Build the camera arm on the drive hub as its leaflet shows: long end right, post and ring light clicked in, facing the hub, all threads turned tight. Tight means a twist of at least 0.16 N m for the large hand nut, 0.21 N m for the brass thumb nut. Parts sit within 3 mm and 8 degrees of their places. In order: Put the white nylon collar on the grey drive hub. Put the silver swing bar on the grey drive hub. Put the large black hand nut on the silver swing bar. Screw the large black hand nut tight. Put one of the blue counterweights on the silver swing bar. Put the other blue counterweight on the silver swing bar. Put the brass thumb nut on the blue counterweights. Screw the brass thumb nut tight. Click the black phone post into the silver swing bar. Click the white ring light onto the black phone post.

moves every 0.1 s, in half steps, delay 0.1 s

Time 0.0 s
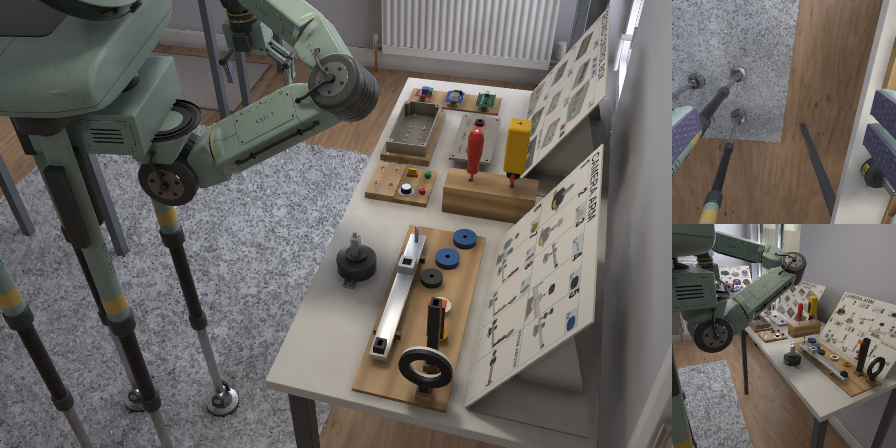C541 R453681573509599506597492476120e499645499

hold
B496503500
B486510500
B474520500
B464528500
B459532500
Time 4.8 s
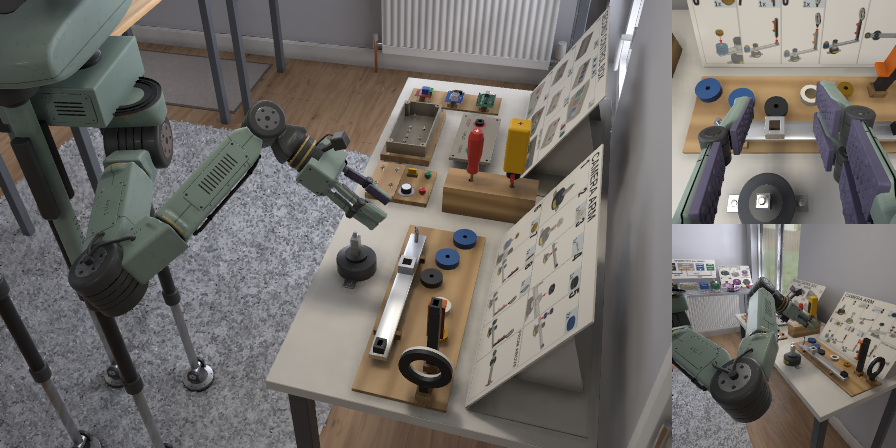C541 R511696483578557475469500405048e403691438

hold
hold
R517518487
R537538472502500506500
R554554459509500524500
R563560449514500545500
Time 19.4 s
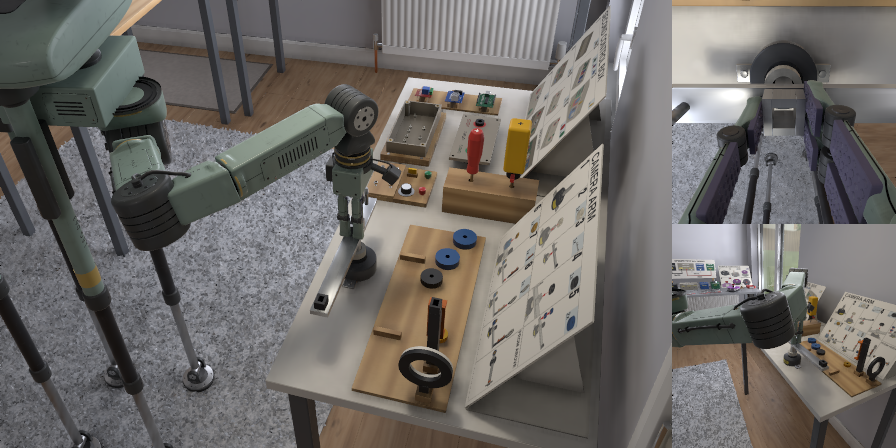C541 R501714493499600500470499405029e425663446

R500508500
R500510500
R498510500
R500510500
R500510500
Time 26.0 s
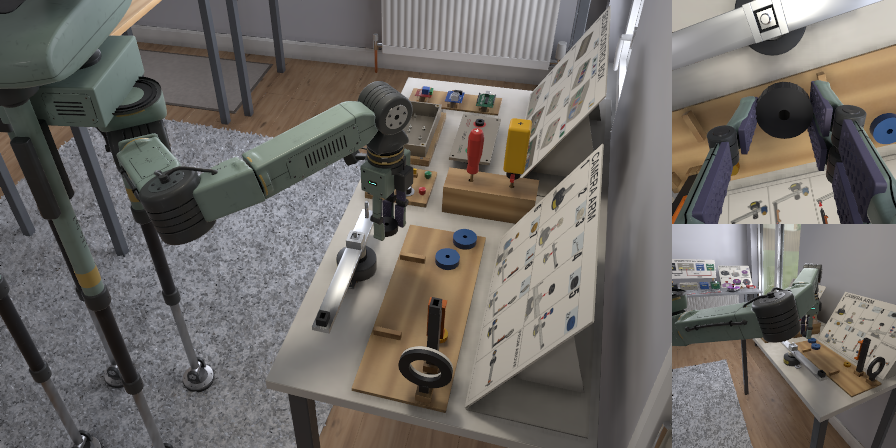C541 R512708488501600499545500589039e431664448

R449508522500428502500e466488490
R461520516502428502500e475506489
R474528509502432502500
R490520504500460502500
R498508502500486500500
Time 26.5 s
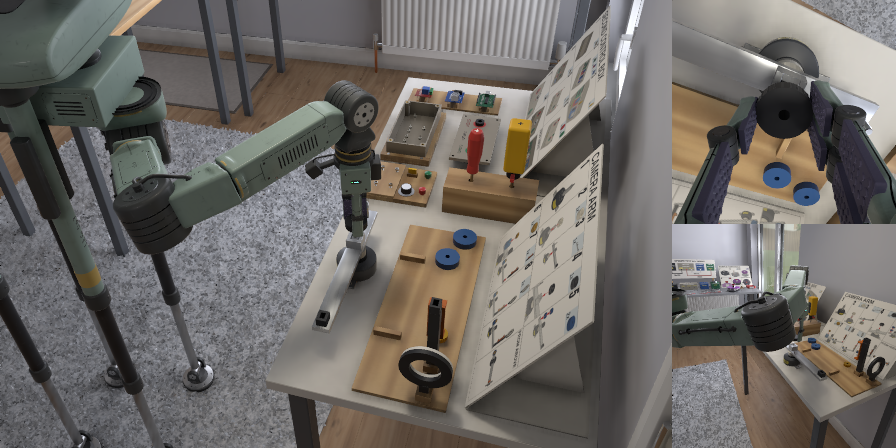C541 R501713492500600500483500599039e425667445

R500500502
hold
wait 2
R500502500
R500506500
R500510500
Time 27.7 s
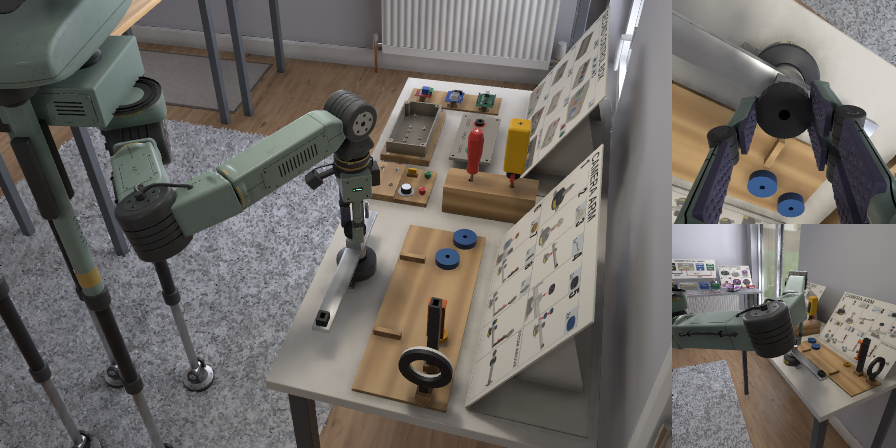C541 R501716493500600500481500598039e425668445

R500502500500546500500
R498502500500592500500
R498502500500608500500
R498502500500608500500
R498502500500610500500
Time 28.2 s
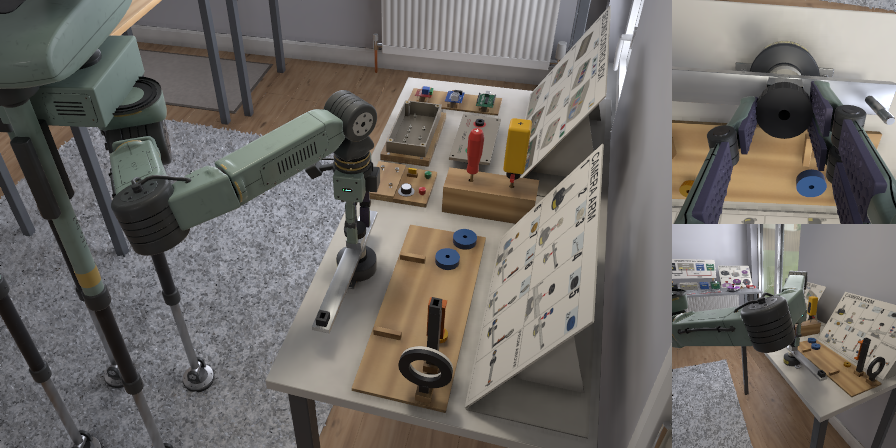C541 R501716492500600500544500590039e424663446

R498502500500610500500e492462510
R498502502500610500500
R498502502500610500500e496484504
R498502502500608500500e500500500
R500502502500610500500e498496500
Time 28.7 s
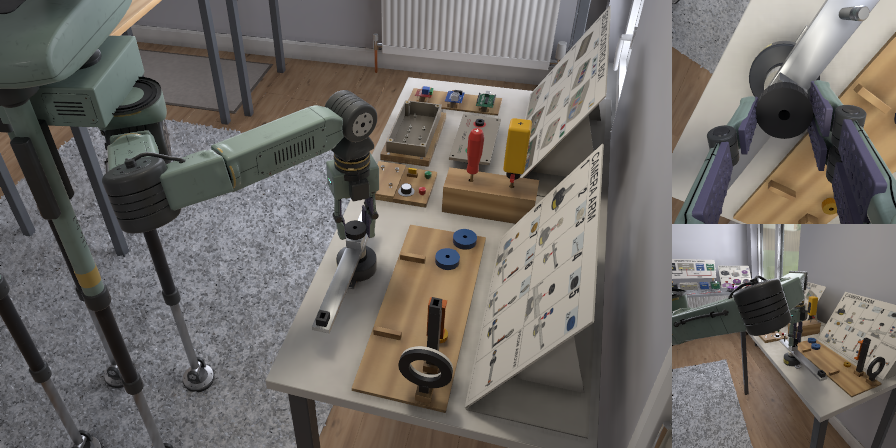C541 R501716492500600500598500519039e423657447

R500502502500610500500e500506498
R500502502500608500500
R500502502500610500500e498498500
R500502502498612498500e498502498
R500500502498610500500e502500500
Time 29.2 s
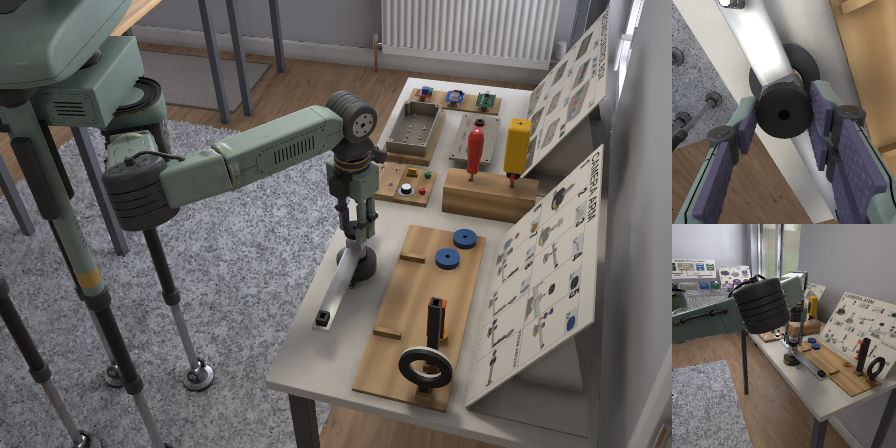C541 R501716492500600500558500418039e423656447

R502500502500608500500e502506498
R502500500500610500500
R502500500498612500500e502506498
R502500500498608498500
R502500500498608500500e500494502
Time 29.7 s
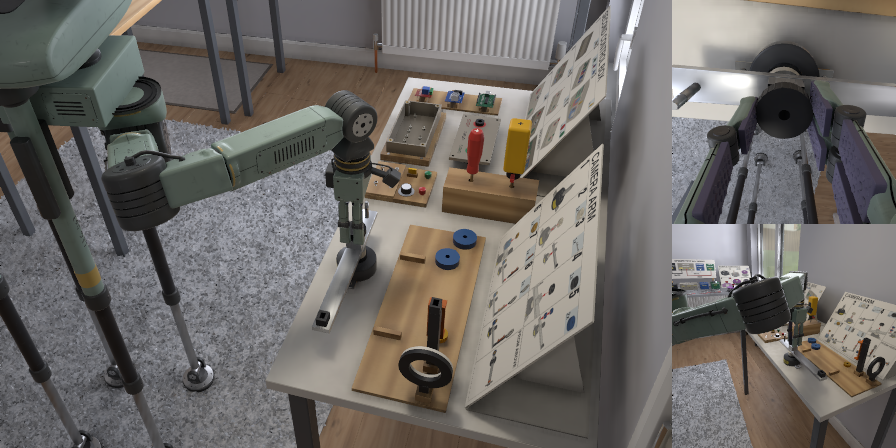C541 R501716493500600500459500409039e423656447

R502500500498610500500e502506498
R502500498498610500500
R500500498500608500500e502502500
R500500498498612500500e502502500
R500500498498612500500
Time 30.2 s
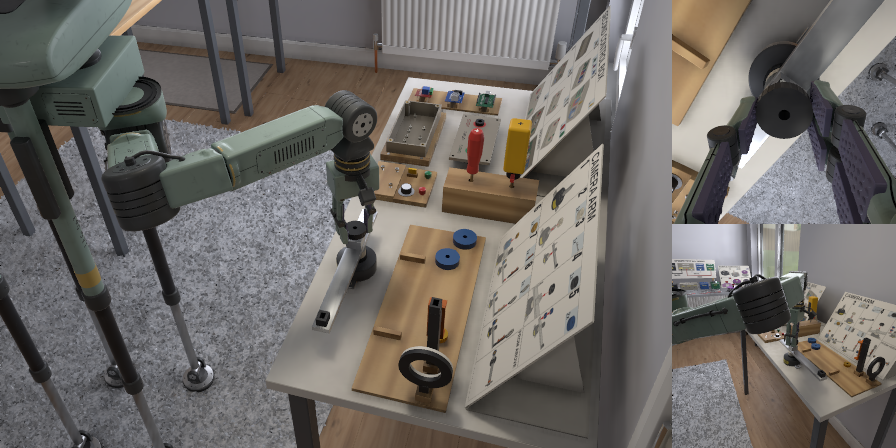C541 R501716493500600500401500488039e423657447

R500500498500602500510
R500500498500562500500
R500500498498522500500
hold
hold
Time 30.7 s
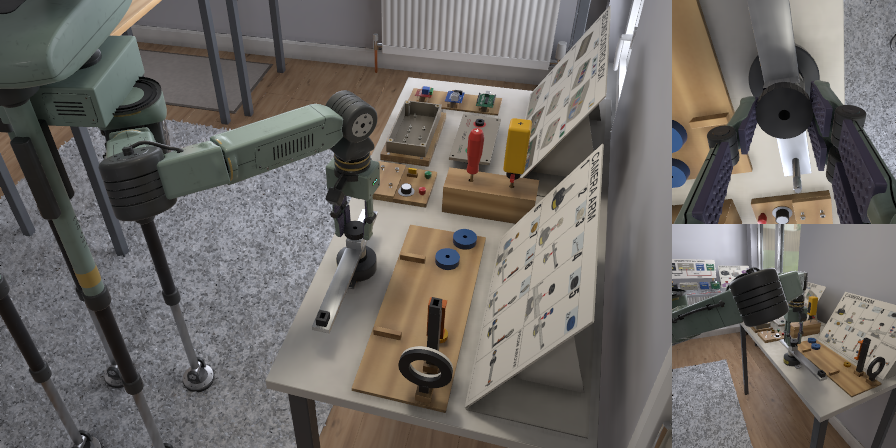C541 R501716493500600500411500546041e422652449

hold
hold
hold
R500500500500454500500
R500500500500408500500
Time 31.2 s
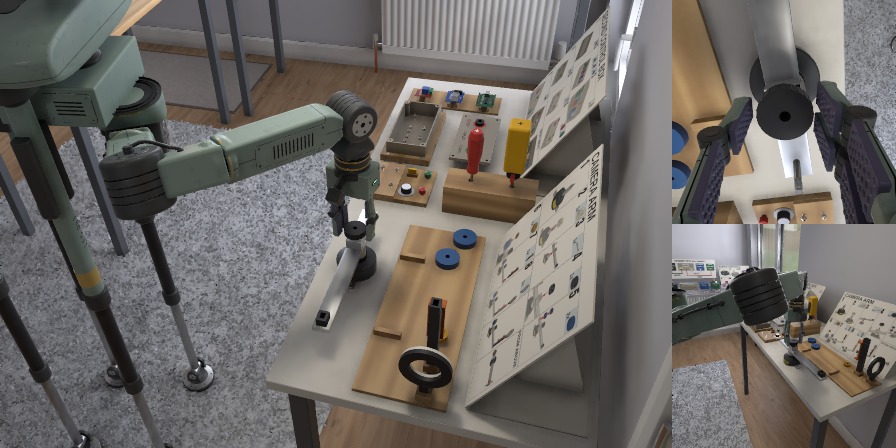C541 R501716492500600499409500542050e422652449

R500500502502392500500
R500500502500390502500e509544486
R500500500500392502500
R500502500500392500500
R500500500500390500500
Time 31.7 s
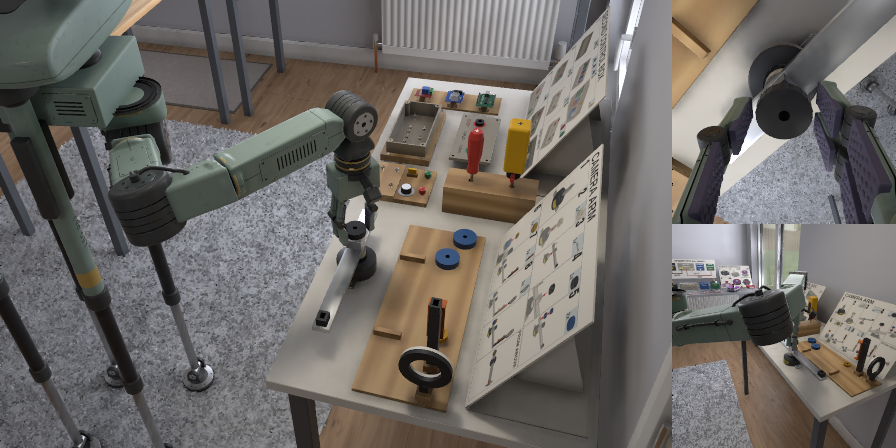C541 R501716492500600500422500437050e424663446

R500500500500390500500
R500500500500392500500
R500500502500392500500
R498500502500390502500e504506500
R498502500500390502500e498496500
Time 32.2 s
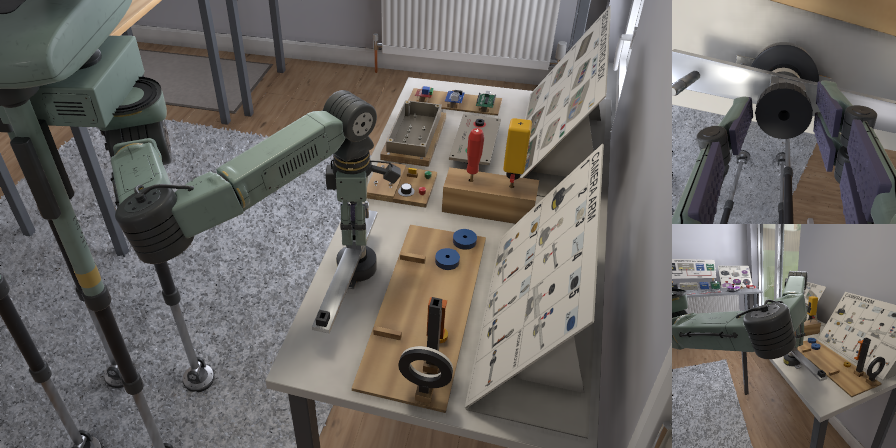C541 R501716493500600500513500401050e426669445

R500500498500388500500
R500500500500392500500e502512498
R500500500500392500500e498490502
R500500500500390500500
R500500498500390500500
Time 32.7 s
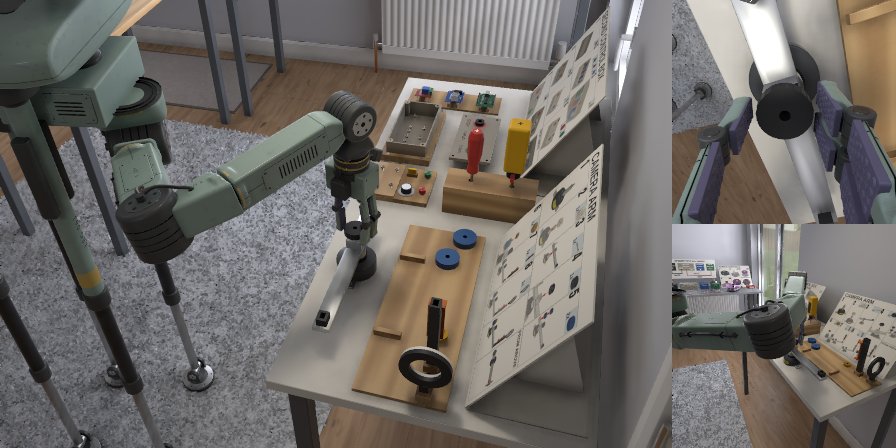C541 R501716492500600499592500461050e425669445

R500500500500390502500e498494500
R500500500500388502500e498486502
R500500500500392500500
R500502500500392500500e500502500
R500500498500392500500e498488502
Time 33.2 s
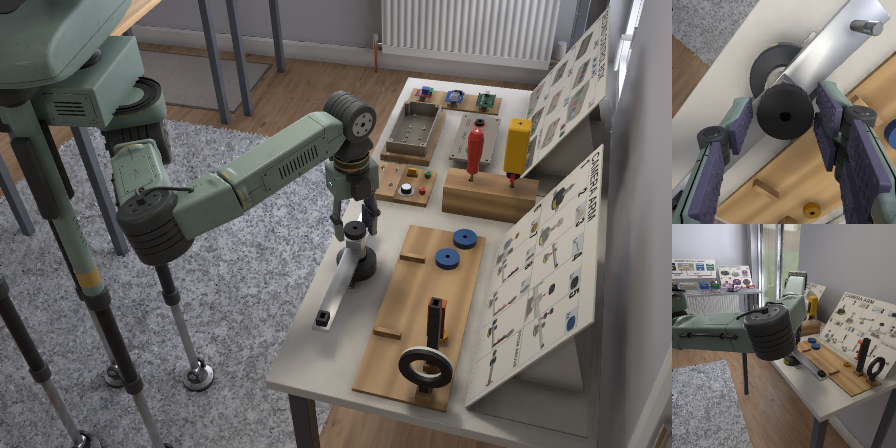C541 R501716492500600500581500558050e425669444

R500498498500388500500
R500500500500392502500e502510498
R502502500500392502500e500490502
R502500500500398500500
R500498500500438500500
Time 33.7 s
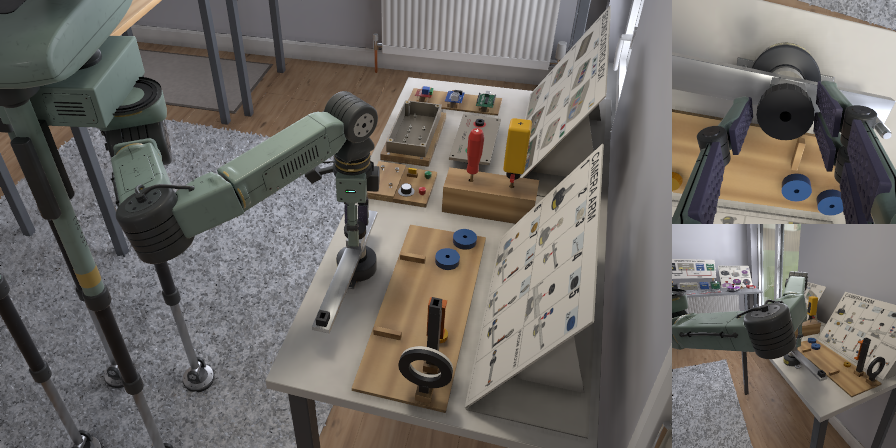C541 R501716492500600500494500600050e425669445

R500500500500476500500
R500500500
R500500500500500500486
R500500500
hold
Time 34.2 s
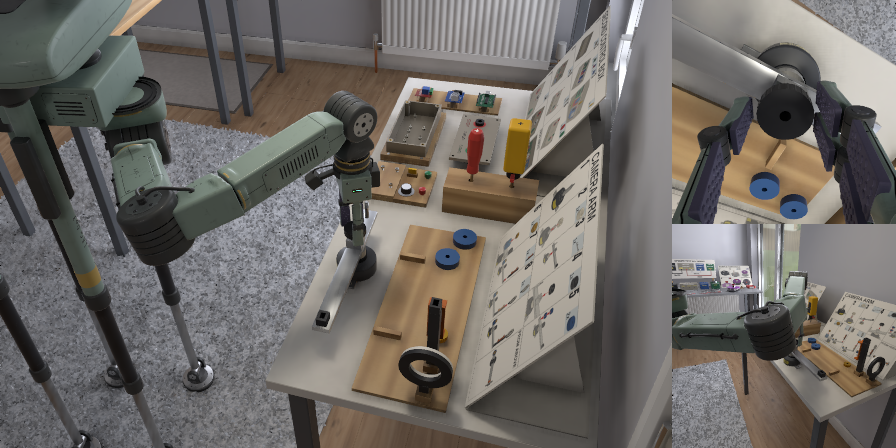C541 R501716492500600500483500598044e426670445

hold
hold
hold
R500500498500508500493
R500500498500548500504
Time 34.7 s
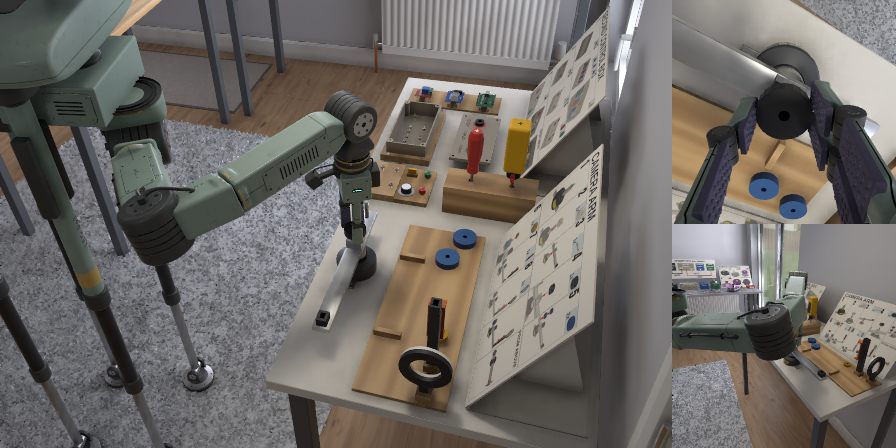C541 R501716493500600500485500599040e426670445

R500500498498588500500
R500500500498606500500
R500500500500614500500
R500500498500614500500e490462508
R498500498498610500500
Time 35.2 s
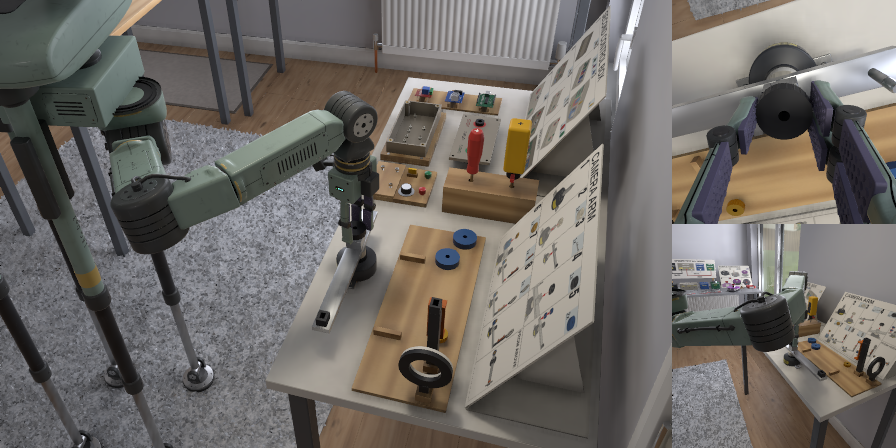C541 R501716493500600500572500570040e424662446

R498500500498610500500
R500500500498614500500
R500500500500612500500e498490502
R500500500500612500500e500498500
R500500500500612500500e500504498
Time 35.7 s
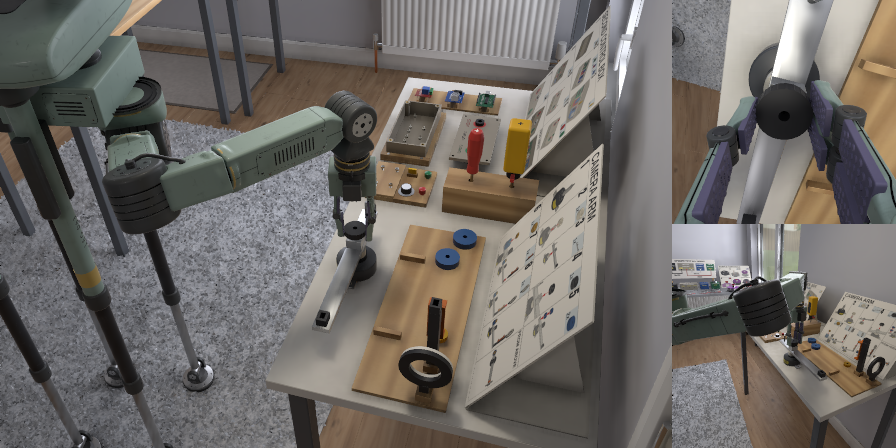C541 R501716493500600500596500473040e423657447

R500500500498610500500e500504498
R500500500498610500500
R500500500500610500500e500500500
R500500500500610500500e500500500
R500500500498610500500e500504498
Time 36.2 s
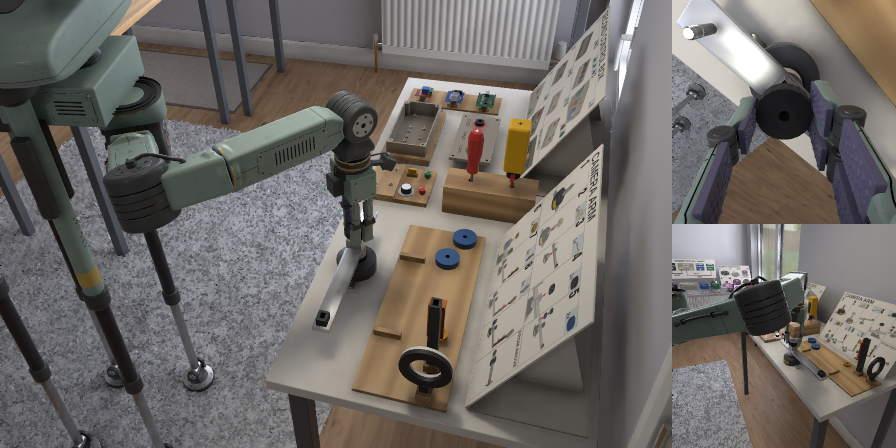C541 R501716493499600500526500403040e423656447

R500500500498610498500e500504498
R500500500498612500500e498496500
R500500500500612500500e500502500
R500500500500612500500
R500500500498610500500e502496502
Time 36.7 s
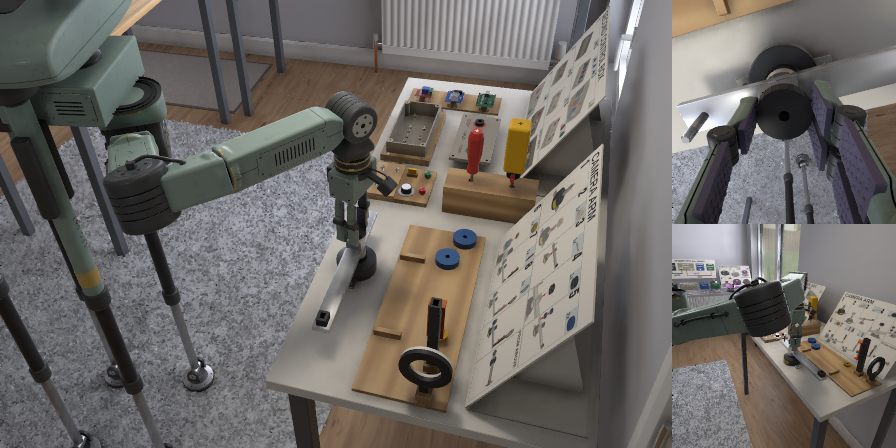C541 R501716493500600500430500429040e423656447

R500500500498612500500e502504498
R500500500500612500500e500500500
R500500500500612500500e502504500
R500500498500612500500
R500500498500604500510e496480506
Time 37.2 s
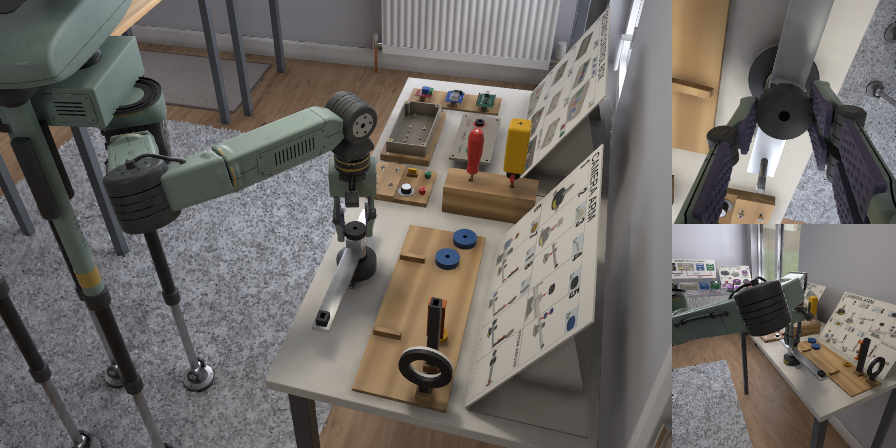C541 R501716492500600500403500524040e422656447

R500500498498566500500
R500500500500524500500
hold
R500500500
hold
hold
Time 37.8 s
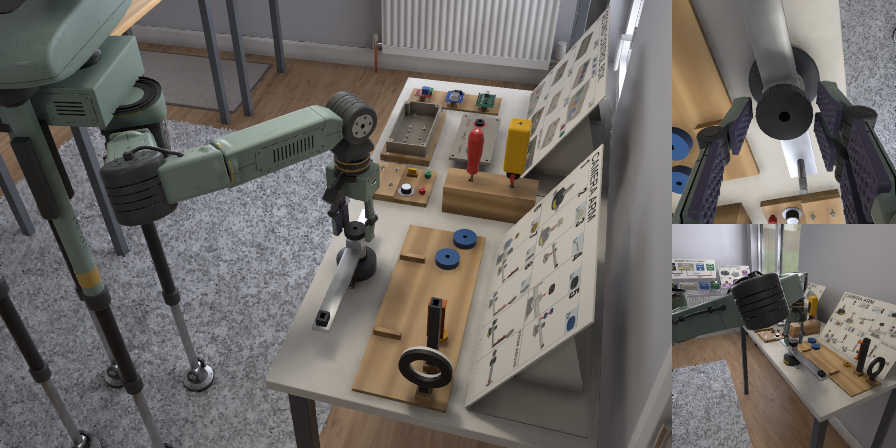C541 R501716492500600500414500552050e422654448

R500500500500454500500
R500500500500406500500
R500500500500388500500
R500500502500388500500
R500500502500388500500e510536492
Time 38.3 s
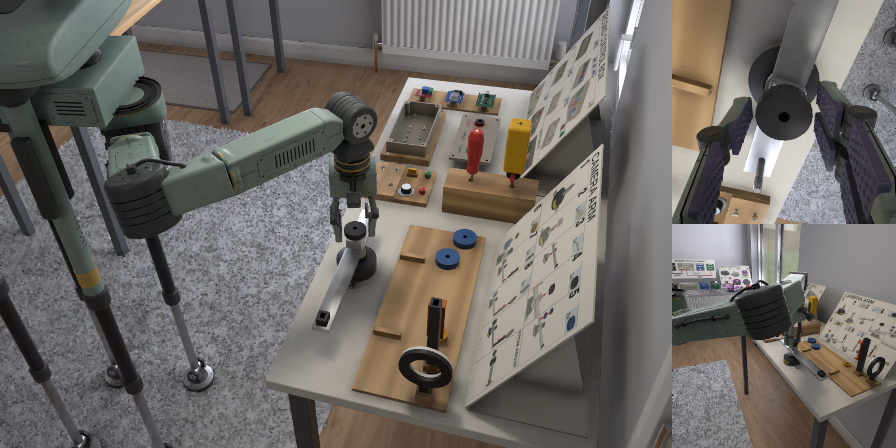C541 R501716492500600500402500479050e423660446

R500502500500390500500
R500502500500390500500
R500500500500390500500
R500500500500388500500
R500500500500390500500
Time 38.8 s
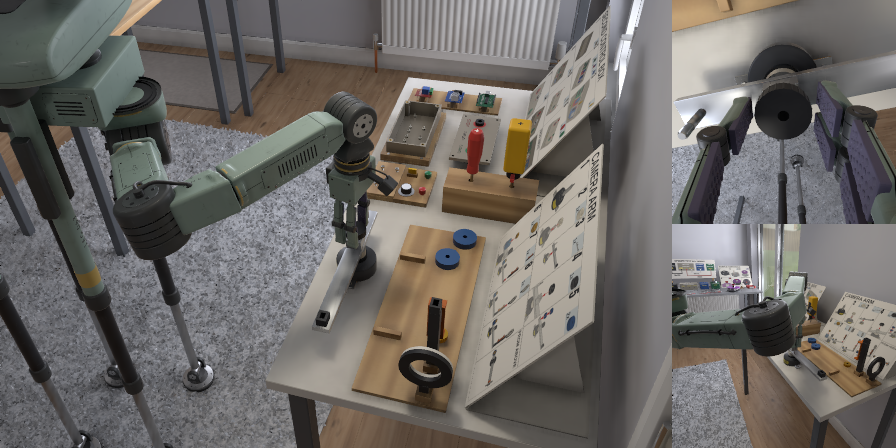C541 R501716492500600500469500405050e425668445

R498500500498388500500e502496502
R500500500498390500500
R500500500500390502500
R500502500502388502500e502496502
R500500500500390500500
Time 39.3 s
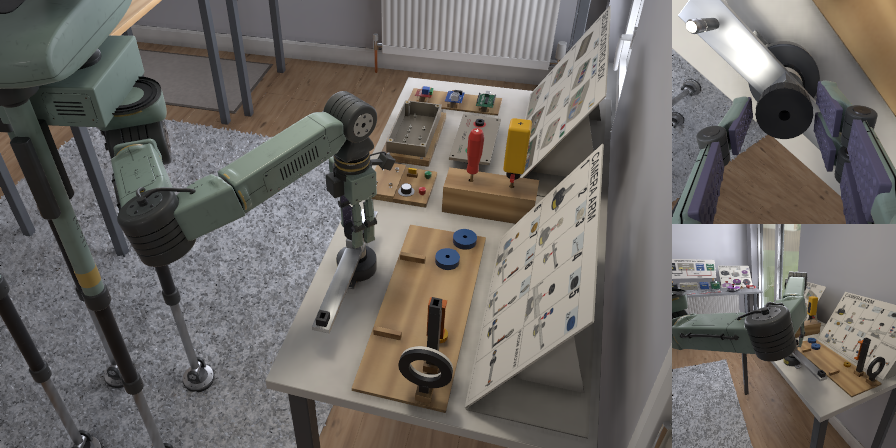C541 R501717493499600500567500426050e426669445

R498498500500390500500
R500500500500390500500e498498500
R500500498500390500500e496484502
R500498498500388500500
R500500500500390502500e506510500
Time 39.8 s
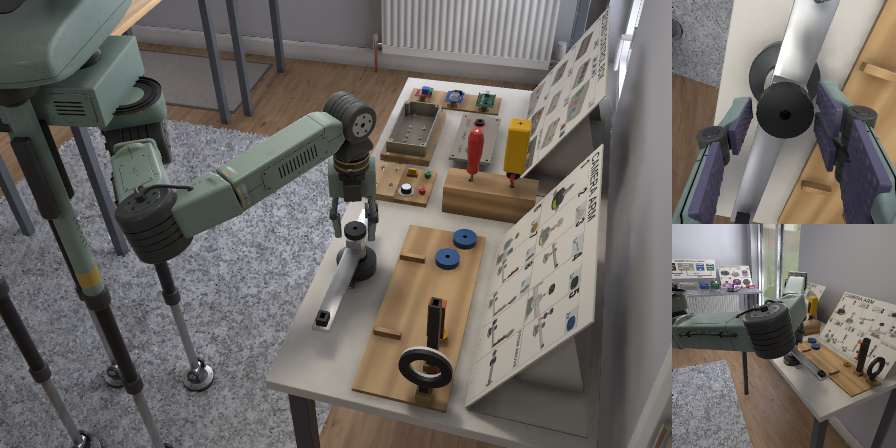C541 R500716492500600500598500519050e425669444

R502502500500388502500e500492502
R500500500500390500500
R500498500500390500500
R500500500500390500500e496492500
R502502500500388500500e496484502
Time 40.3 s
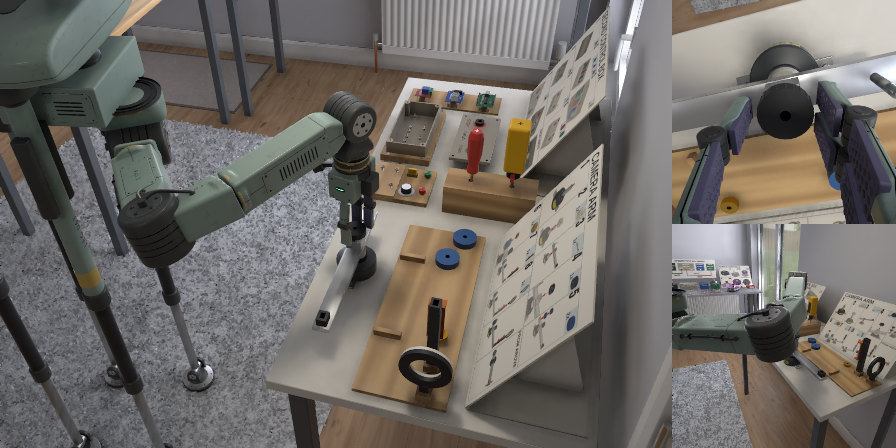C541 R501717492500600500532500595050e425669444

R500500500500398500500
R500500500500438502500
R500500498500478500500
R500500500500496500500
R500500500500500500486
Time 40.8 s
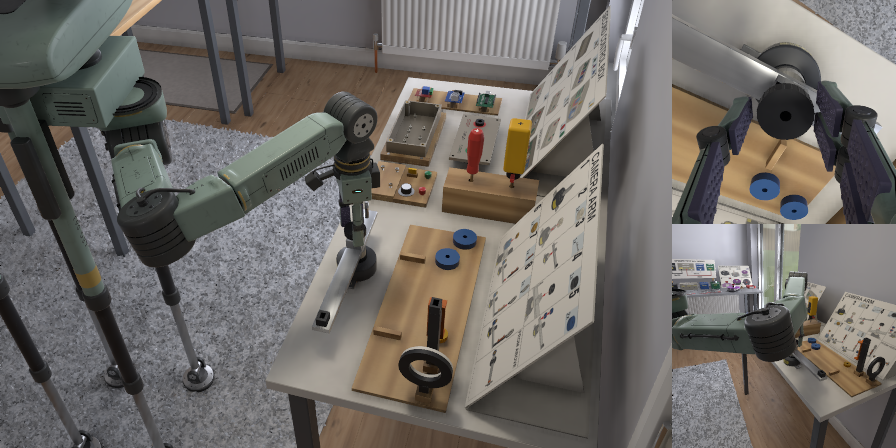C541 R501716492500600500483500598050e426670444

hold
hold
hold
hold
hold
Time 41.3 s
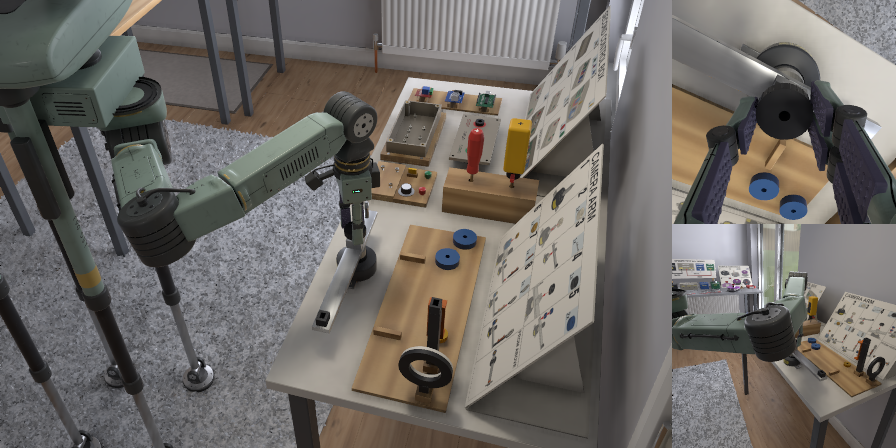C541 R501716492500600500483500599040e426670444

R500500498500508500493
R500500498500548500504
R500500500500588500500
R500500500500606500500
R500500500500612500500
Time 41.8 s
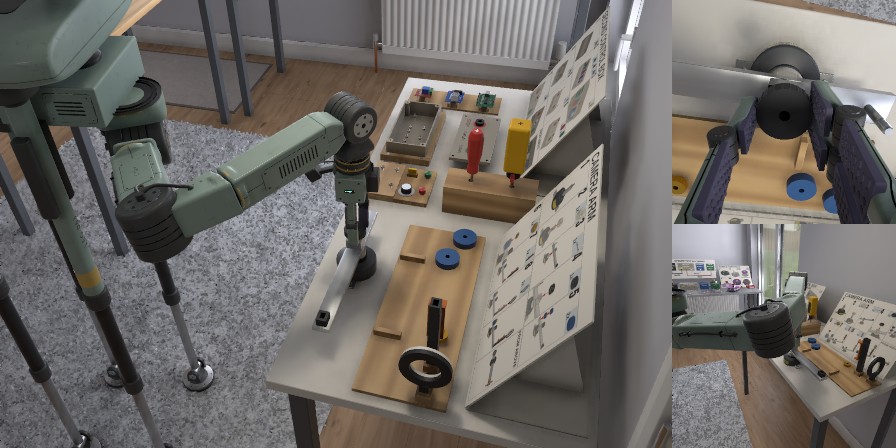C541 R501717492500600500536500593040e425667445

R500500500498612500500
R500500500498610500500
R500500500500612500500
R500500500500610500500
R500500500498610500500
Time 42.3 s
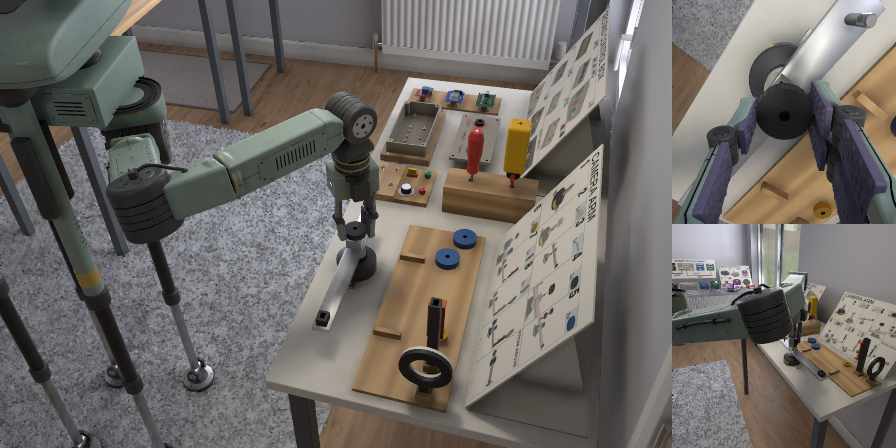C541 R501717493500600500599500514040e423659447

R500500500498608500500e500488504
R500500500500610500500
R500500500500610500500e502502500
R500500500498612500500e500504498
R500500500498610500500e500500500
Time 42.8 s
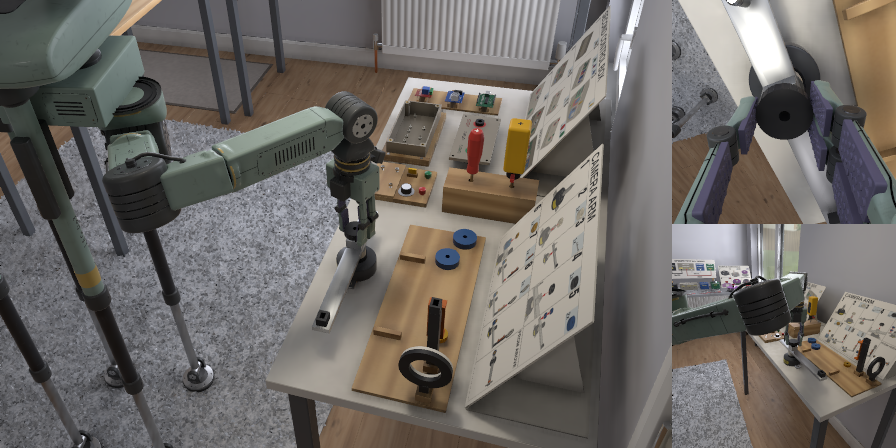C541 R501717493499600500564500423040e423657447

R500500500498612498500e500506498
R500500500498612498500
R500500498500614500500e500496502
R500500498500610500500e502502500
R500500498498612500500e500498500
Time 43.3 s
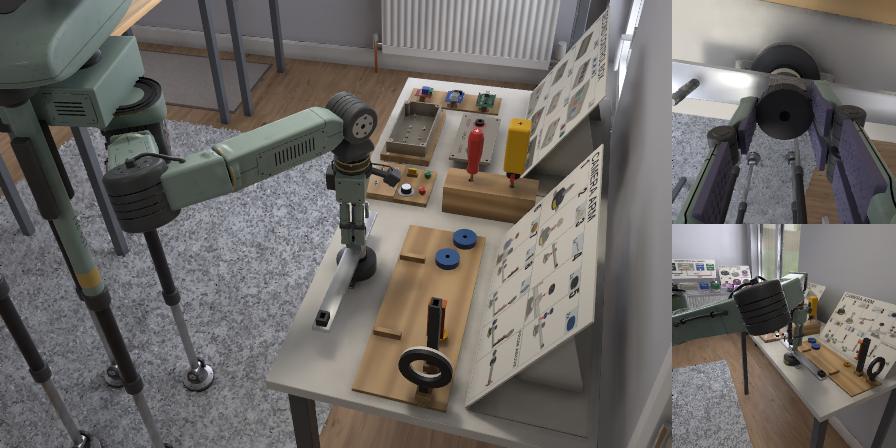C541 R501717493500600500465500406040e423657447

R500500498498610500500e502504498
R500500498498612500500
R500500498498610500500e502504500
R500500498498612500500e500506498
R500500498500610500500e498492502
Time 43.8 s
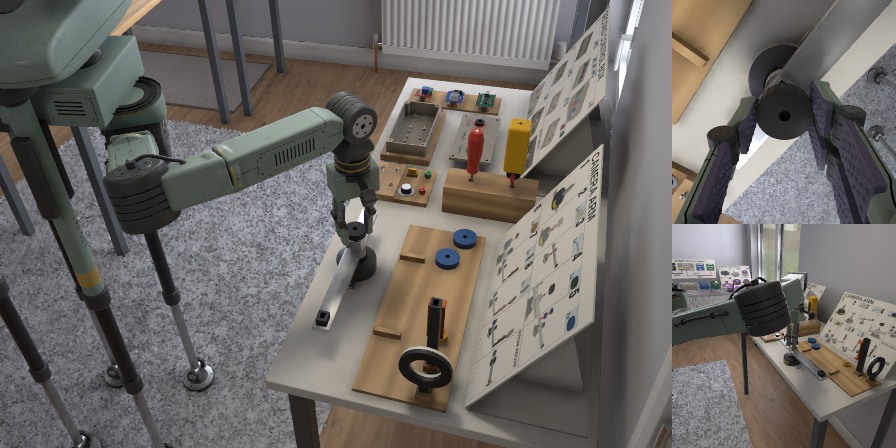C541 R501717493500600500401500483040e423657447

R500500498500612500500e500498500
R500500498498602500510
R500500498500566500500e498492502
hold
R500500500500504500500
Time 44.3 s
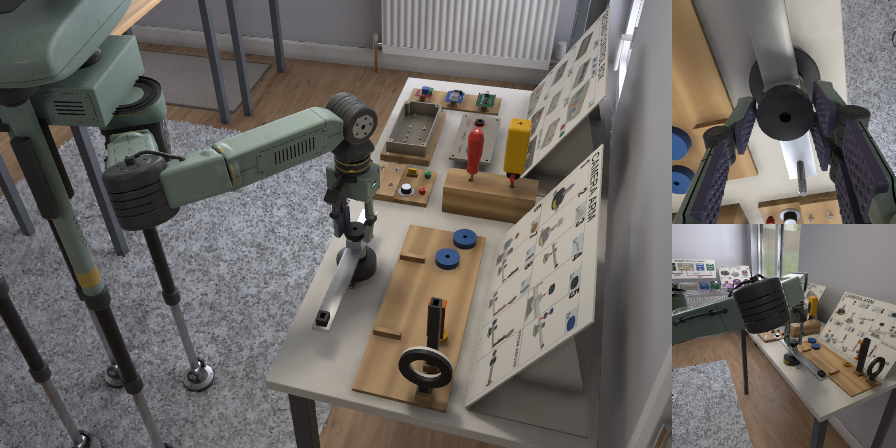C541 R501717492500600500414500551050e422656447

hold
hold
hold
R500500500500452500500
R500500502500406500500
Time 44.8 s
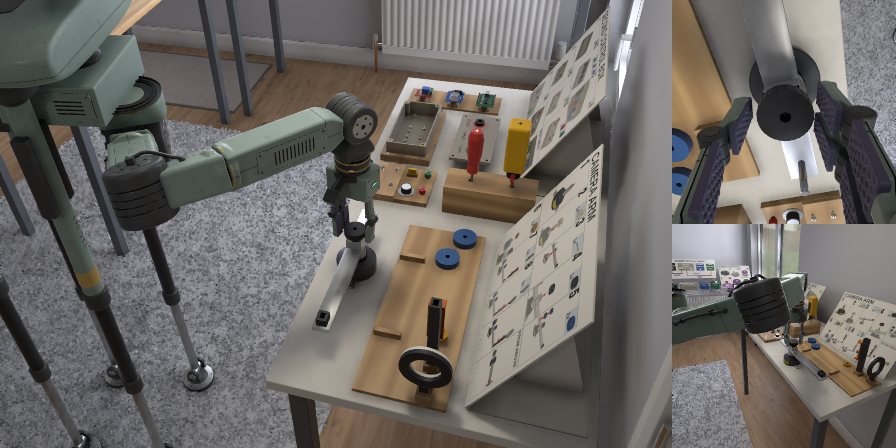C541 R501717492500600500408500540050e423657447

R500500502500390500500
R500500500500388500500e508536492
R500500500500390500500
R500502500500390500500
R500500500500390502500
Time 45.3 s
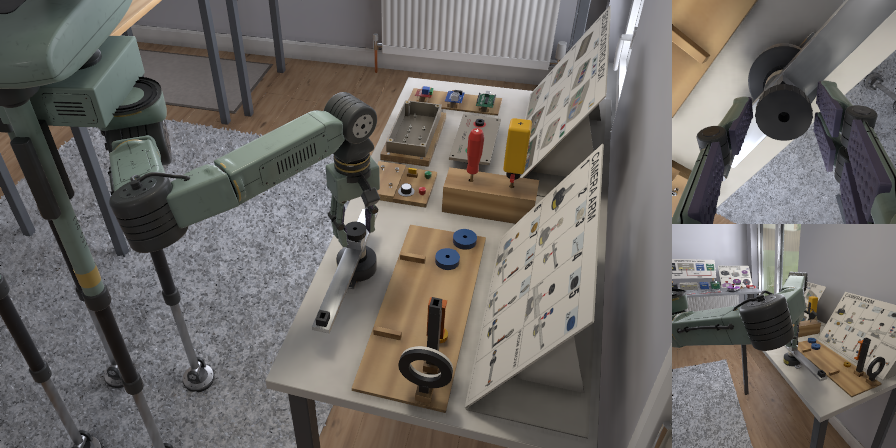C541 R501717492500600500420500441050e424665445

R500500500500390502500
R500500500500390500500
R498500502500390500500e502504500
R500500500500390500500e498496500
R500500500500390500500
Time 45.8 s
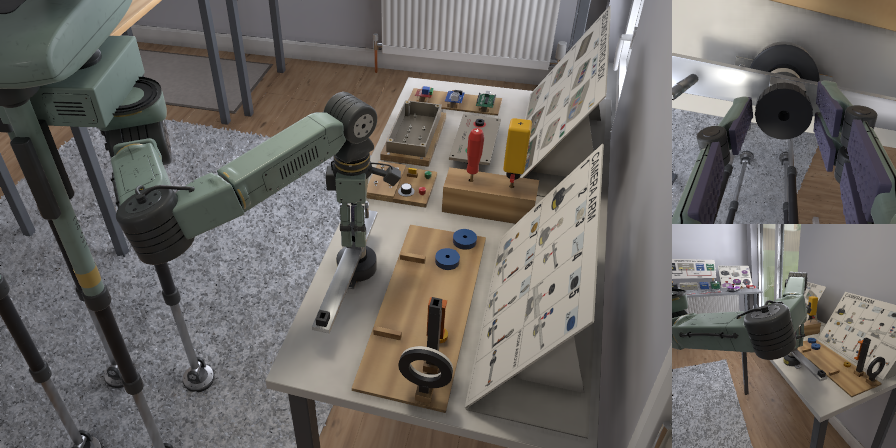C541 R501717493500600499510499401050e425669445

R500500500500388500500e500502500
R500500500500388500500e498490502
R498500498500388502500
R500500498500390502500e502510498
R502502500500388500500e498494500
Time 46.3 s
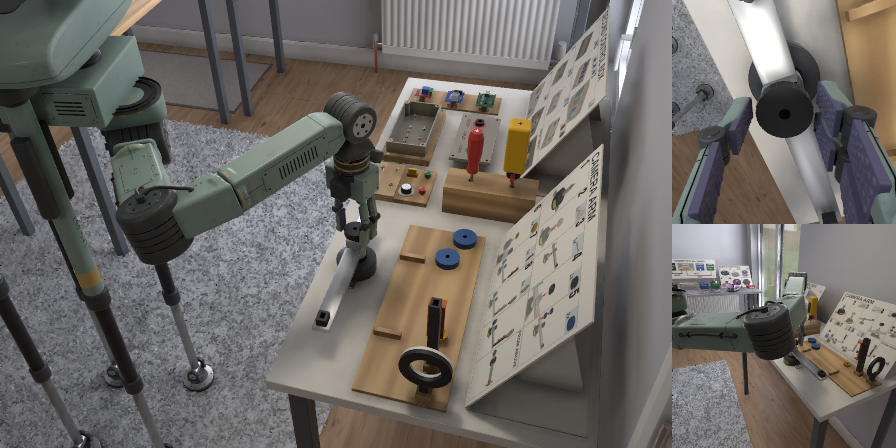C541 R501717492500600500592500460050e426670444

R500500500500392500500
R498500500500390500500
R500500500500388502500e500492502
R500500500500390502500e498486502
R500498498500388500500
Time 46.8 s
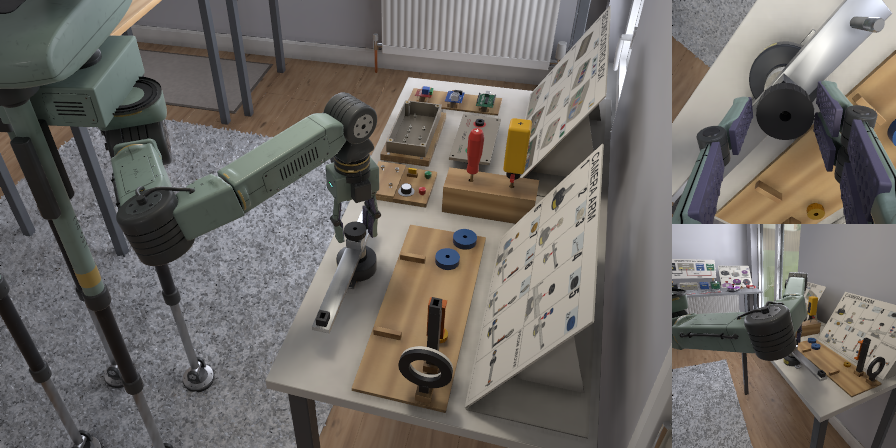C541 R501717492500600499582501558050e425669445

R502500500502388500500e500502500
R502502500500390500500e498490502
R500500500500388500500
R500500500500398500500
R502500500500436500500
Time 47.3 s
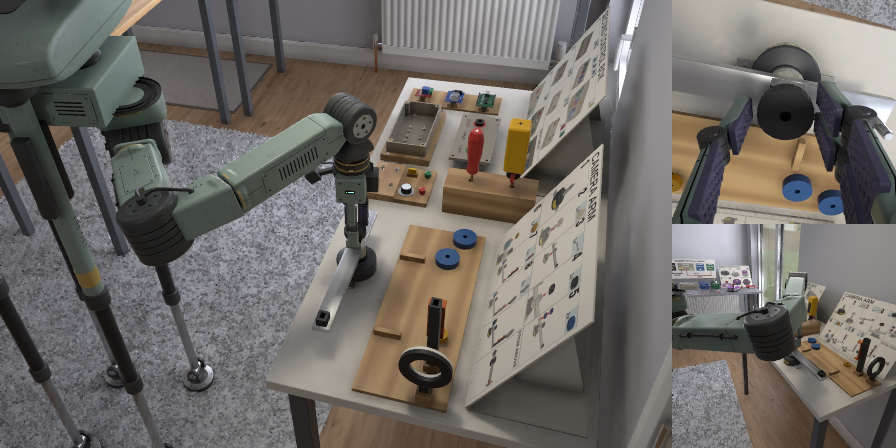C541 R501717492500600500493500600050e426671444

R500500500
hold
R500500500500500500486
R500500500
hold
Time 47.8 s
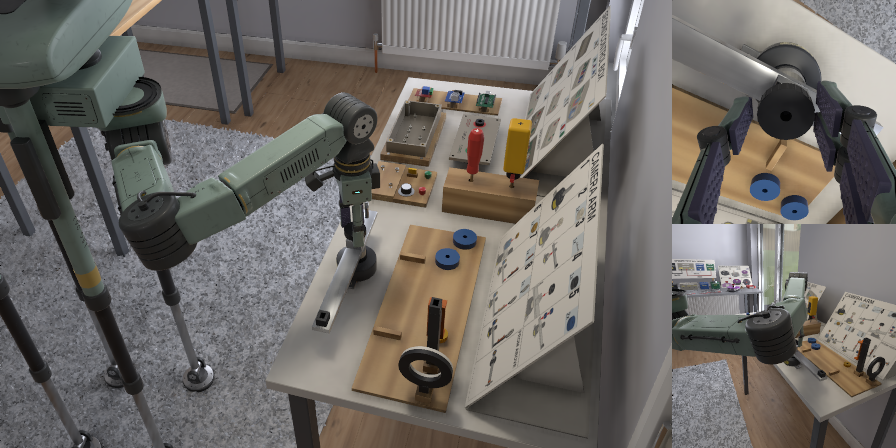C541 R501717492500600500483500599045e426672444

hold
hold
hold
R500500498500508500493
R500500498500546500504
R500500498498588500500
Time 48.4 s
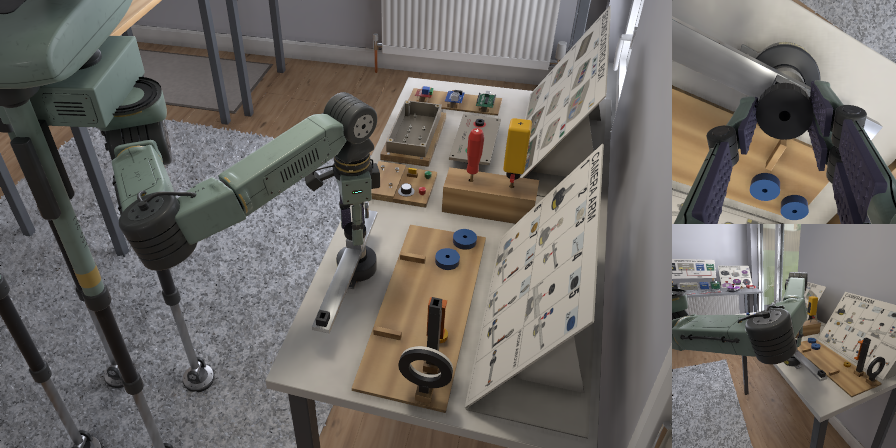C541 R501717492500600500485500599040e426672444

R500500498498608500500
R500500500500614500500
R500500500500614500500
R500500500498612500500
R500500500498610500500e492462508
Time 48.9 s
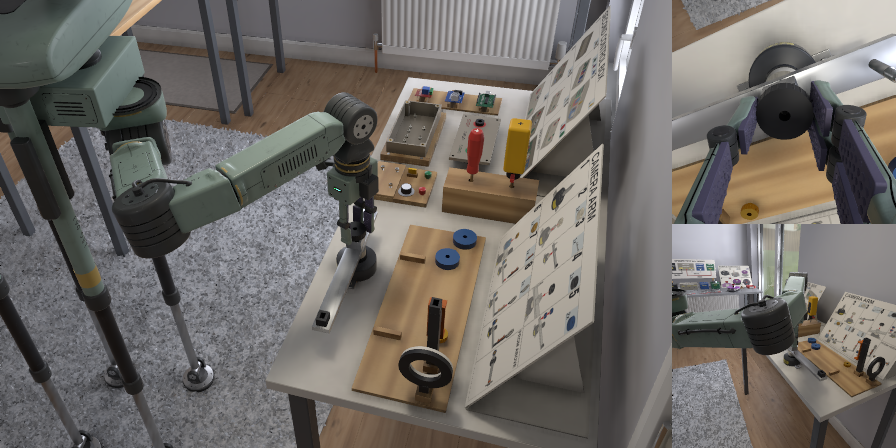C541 R501717492500600500578500562040e424664445

R500500500500612500500
R500500500500610500500
R500500500498610500500
R500500500498610500500e500494502
R500500500500610500500
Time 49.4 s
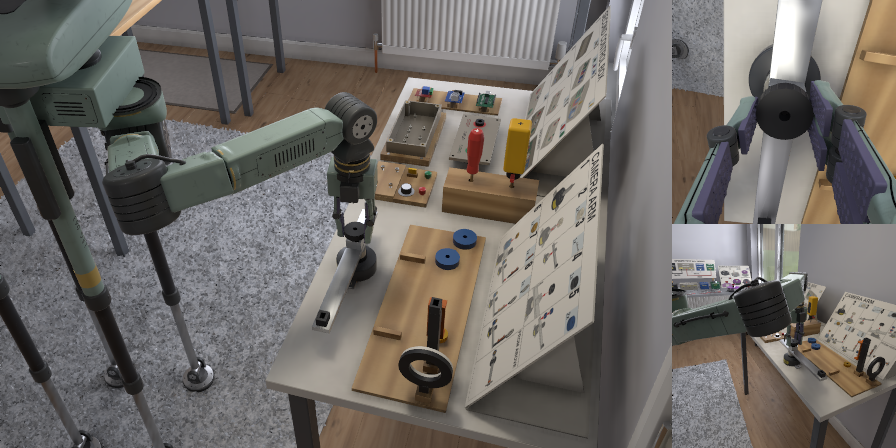C541 R501717493500600500593500464040e423656447

R502500500500610498500e502508498
R502500500498612498500e500504498
R502500498500612500500e502506498
R502500498500610500500e500504498
R502500498498612500500
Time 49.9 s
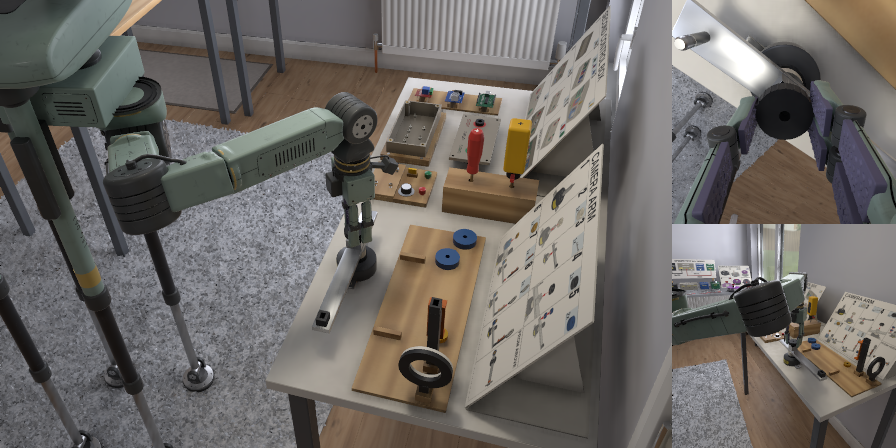C541 R501717493499600500516500401040e423658447

R502500498498612498500e500500500
R502500498498610498500
R502500498498612500500e500504498
R500500498498610500500e502506498
R500500498498612500500
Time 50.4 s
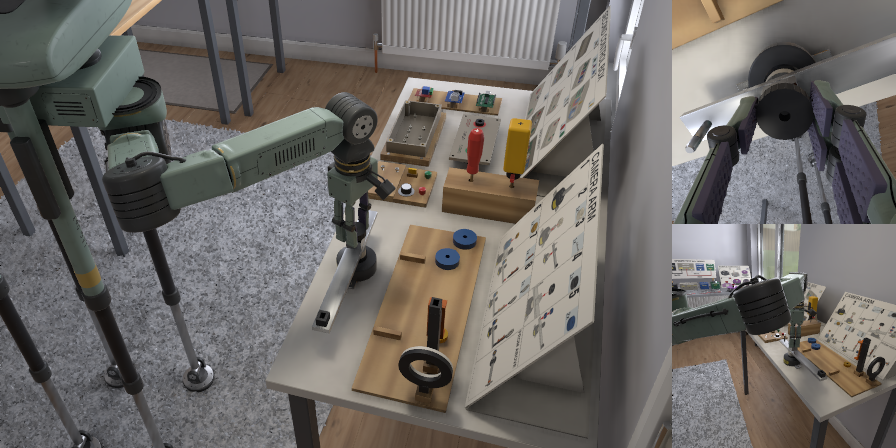C541 R501717493500600500423500436040e423657447

R500500498500612500500e498498500
R500500498500612500500e500502500
R500500498498610500500
R500500498498604500510
R500500498500564500500
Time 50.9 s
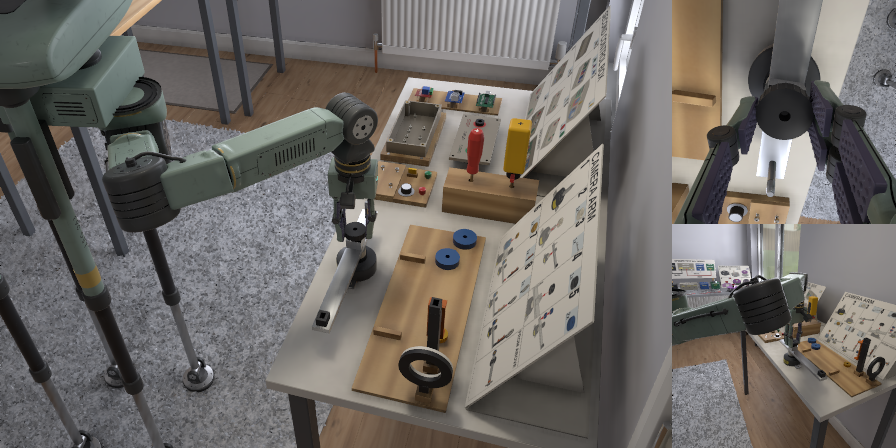C541 R501717493500600500406500535040e422653448

R500500498500522500500
hold
hold
hold
R500500500500454500500e504520492
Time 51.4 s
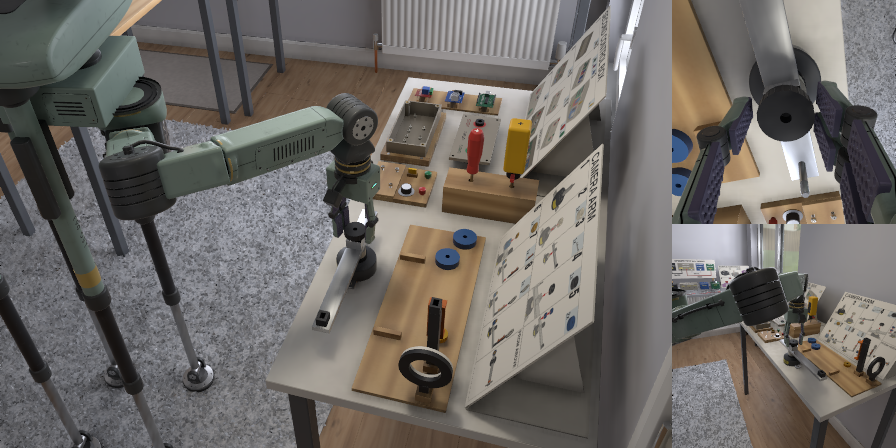C541 R501717492500600500414500552050e422652449

R500500500500410500500
R500500502500396500500
R500500502500392500500
R500500500500390500500
R500500500500394500500e508536492
